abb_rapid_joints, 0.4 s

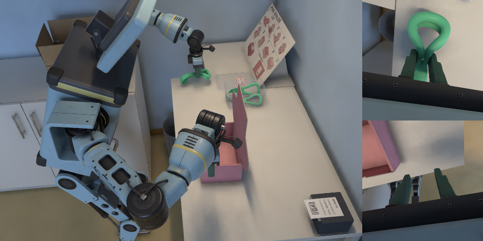R joints 108 52 -77 116 91 -99 59, 446 -238 231, 1 0 -100, 8 -100 0, 44. L joints 118 86 -118 102 85 -67 25, 389 525 67, 2 0 -100, 13 -99 0, 23. Torso joints 438. Base. Camera 429 -1000 1172, -7 72 -69, 100 4 -5
T_ROB_R: MoveAbsJ [108.0,52.1,-77.4,115.6,90.7,-98.7,58.7], vmax, fine, tool0;
T_ROB_R: g_MoveTo 44.2;
T_ROB_L: MoveAbsJ [118.2,85.6,-118.0,102.5,84.7,-66.9,25.2], vmax, fine, tool0;
T_ROB_L: g_MoveTo 23.1;
Set_torso [438.4];
Set_base [0.0,0.0,0.0];

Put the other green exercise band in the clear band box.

T_ROB_R: MoveAbsJ [107.9,52.1,-77.4,115.6,90.7,-98.6,58.6], vmax, fine, tool0;
T_ROB_L: MoveAbsJ [124.7,88.5,-107.2,106.4,88.4,-84.0,25.1], vmax, fine, tool0;
T_ROB_L: g_MoveTo 13.4;
Set_base [0.0,0.1,0.0];
